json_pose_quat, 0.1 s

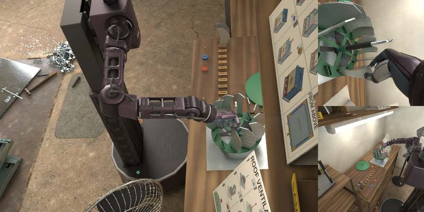R 460 -513 202, 34 -42 -84, 85 52 9, 8, tips 13 25 104, 13 54 106, 6 37 62, -8 34 55, -18 33 50. Base. Camera 379 -1284 1356, -13 62 -77, 98 -2 -18
{"arm": {"position": [0.460, -0.513, 0.202], "rotation": [0.260, 0.481, 0.831, -0.099], "gripper": 0.008, "thumb": [0.013, 0.025, 0.104], "index": [0.013, 0.054, 0.106], "middle": [0.006, 0.037, 0.062], "ring": [-0.008, 0.034, 0.055], "little": [-0.018, 0.033, 0.050]}, "base": [0.000, 0.000, 0.000]}

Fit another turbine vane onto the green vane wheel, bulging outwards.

{"arm": {"position": [0.460, -0.514, 0.210], "middle": [0.006, 0.036, 0.062], "little": [-0.018, 0.033, 0.049]}}
